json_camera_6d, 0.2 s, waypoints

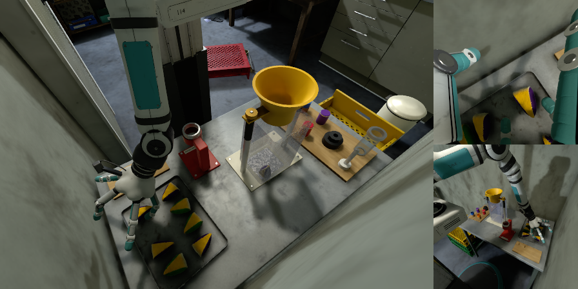R -259 181 581, -49 77 41, 63 0 77, 120, tips 0 -68 147, 111 -36 131, 40 55 147, -40 55 146, -113 -37 129. Camera 673, -3 -58 -81
{"arm": {"position": [-0.259, 0.181, 0.581], "rotation": [-0.596, -0.639, 0.486, 0.633, -0.002, 0.774], "gripper": 0.120, "thumb": [0.000, -0.068, 0.147], "index": [0.111, -0.036, 0.131], "middle": [0.040, 0.055, 0.147], "ring": [-0.040, 0.055, 0.146], "little": [-0.113, -0.037, 0.129]}}

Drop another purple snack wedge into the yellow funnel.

{"arm": {"position": [-0.258, 0.180, 0.581], "rotation": [-0.597, -0.639, 0.486, 0.633, -0.003, 0.774], "gripper": 0.120, "thumb": [0.000, -0.068, 0.147], "index": [0.114, -0.037, 0.128], "middle": [0.040, 0.055, 0.147], "ring": [-0.040, 0.055, 0.146], "little": [-0.113, -0.037, 0.129]}}
